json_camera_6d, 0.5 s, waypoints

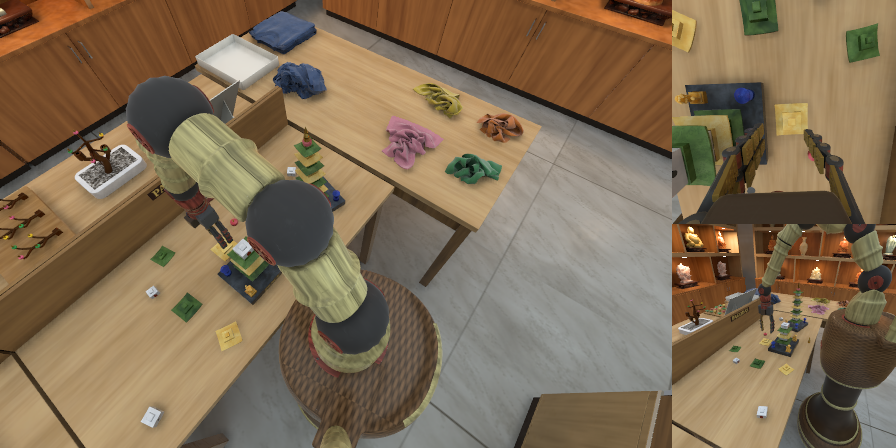R -401 40 1047, 2 51 86, -80 -51 32, 63. Base. Camera 1832, 1 -50 -87
{"arm": {"position": [-0.401, 0.040, 1.047], "rotation": [-0.602, 0.692, -0.398, -0.798, -0.512, 0.319], "gripper": 0.063}, "base": [0.000, 0.000, 0.000]}

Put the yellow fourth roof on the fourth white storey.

{"arm": {"position": [-0.414, 0.066, 1.112], "rotation": [-0.596, 0.696, -0.401, -0.803, -0.513, 0.304], "gripper": 0.063}, "base": [0.000, 0.000, 0.000]}
